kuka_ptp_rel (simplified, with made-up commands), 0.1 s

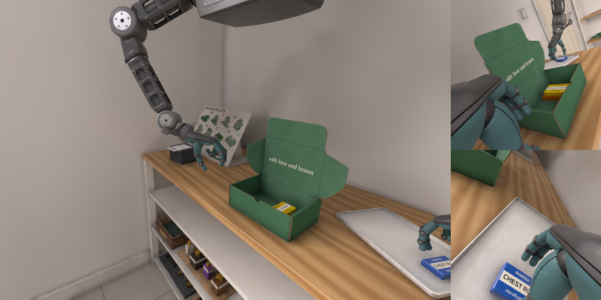R joints -9 65 -62 65 -5 35 28, 153 -478 818, -1 1 -100, 50 87 0, 64, tips 16 7 124, 24 86 125, 7 86 126, -10 40 66. L joints -62 36 -31 97 -4 26 -1, -47 124 909, 11 -36 -93, -66 67 -34, 47, tips 15 -16 124, 23 -78 125, 6 -78 126, -10 -40 66. Torso joints 721. Base. Camera -508 -445 1185, 65 71 -29, 74 -67 3

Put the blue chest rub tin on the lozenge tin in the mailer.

R: PTP_REL {A1 0.21, A2 -0.50, A3 -0.09, A4 -0.68, A5 -0.18, A6 0.19, A7 0.01}
R: GRIP(64.1)
L: GRIP(46.4)
